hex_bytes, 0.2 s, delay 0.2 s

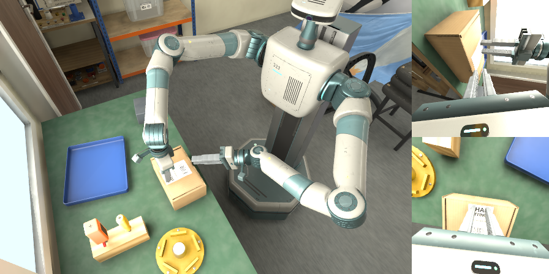R -173 917 531, -1 100 0, -49 0 87, 30. L -54 901 591, -96 26 12, -28 -95 -16, 13. Base. Camera 1815, -1 78 62, 100 1 0

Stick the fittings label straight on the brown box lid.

800800800800800800C4185572687F893800798E5C800800800
